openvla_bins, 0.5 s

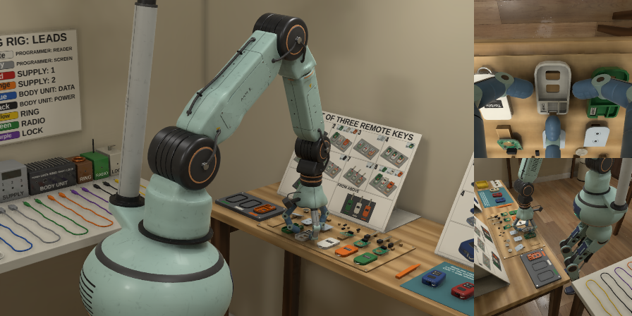R 197 211 1890, -1 95 30, -20 -30 93, 47, tips 0 -32 133, 27 16 133, -27 15 132. Base. Camera 770, 2 -95 -30

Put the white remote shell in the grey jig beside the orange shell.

128 128 128 128 128 128 65 128 133 128 124 124 128 132 126 128 128 128 128
